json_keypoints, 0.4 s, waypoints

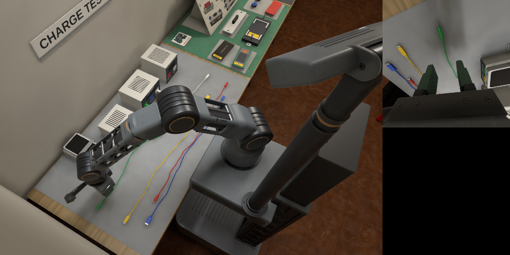R 439 361 90, 0 0 -100, 99 -14 0, 40. Base. Camera 41 520 1050, 22 -48 -85, -88 -47 4
{"arm": {"points": [438.4, 360.8, 209.6, 408.7, 365.0, 89.5, 468.6, 356.7, 89.7]}, "base": [0.0, 0.0, 0.000]}

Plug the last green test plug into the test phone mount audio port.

{"arm": {"points": [440.9, 397.5, 162.4, 410.9, 399.5, 42.3, 471.4, 396.9, 42.4]}}
